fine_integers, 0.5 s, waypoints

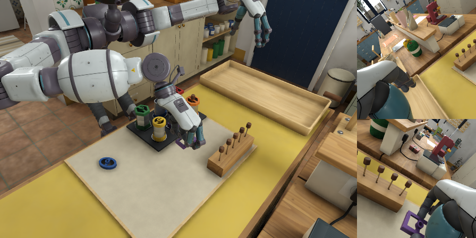R 830 -138 102, 5 0 -100, 100 0 5, 18, tips 24 31 133, 25 84 135, 9 54 82. L 674 323 295, 0 0 -100, -100 4 0, 119, tips 21 14 152, 30 -130 154, 6 -130 154. Camera 1202 -523 651, -56 52 -64, 66 75 4
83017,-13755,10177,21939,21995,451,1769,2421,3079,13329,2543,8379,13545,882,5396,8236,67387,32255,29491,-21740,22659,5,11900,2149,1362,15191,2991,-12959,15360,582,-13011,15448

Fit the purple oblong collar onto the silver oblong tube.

73324,-8146,11872,21158,22851,342,348,2423,3569,13122,2651,7650,13307,884,5606,7903,67388,32254,29507,-21734,22657,2,11900,2149,1362,15191,2991,-12958,15360,582,-13010,15448
